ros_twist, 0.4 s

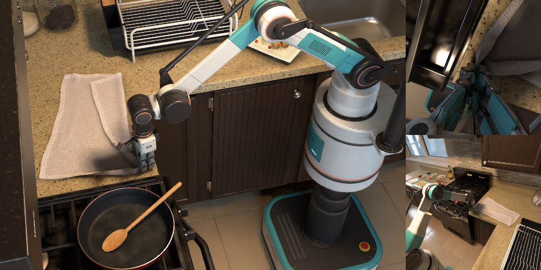R 762 45 947, 0 -1 -100, 21 -98 1, 4. Camera 892 1272 2446, -17 -65 -74, -97 25 1

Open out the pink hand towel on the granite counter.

twist: {linear: {x: -0.007, y: 0.001, z: -0.016}, angular: {x: 0.02, y: -0.01, z: -0.01}}
gripper: {position: 0.002}
